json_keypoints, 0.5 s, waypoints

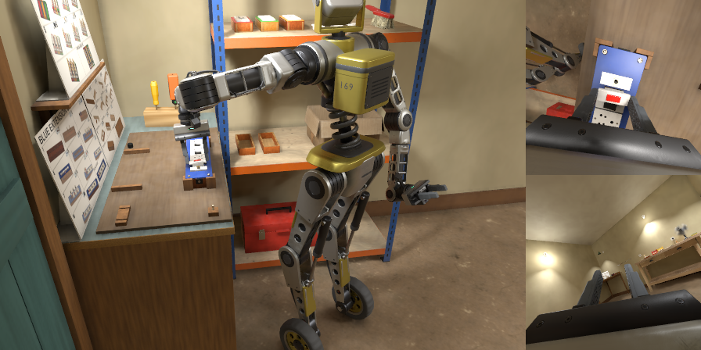R -292 -202 780, -84 22 49, 12 97 -22, 40. L 279 402 920, -19 2 -98, 57 82 -9, 54. Base. Camera -746 1095 1504, 63 -62 -47, -70 -72 -1
{"right": {"points": [-190.9, -227.8, 721.5, -295.7, -230.8, 787.2, -288.5, -172.6, 773.8]}, "left": {"points": [301.5, 399.3, 1037.5, 300.3, 432.4, 916.4, 258.3, 372.1, 922.8]}, "base": [0.0, 0.0, 0.000]}

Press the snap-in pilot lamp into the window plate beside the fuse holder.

{"right": {"points": [-190.9, -227.8, 721.4, -295.7, -230.7, 787.2, -288.5, -172.5, 773.8]}, "left": {"points": [274.8, 404.6, 1033.1, 292.8, 429.4, 912.8, 256.0, 377.5, 913.5]}, "base": [-0.1, 0.0, 0.000]}
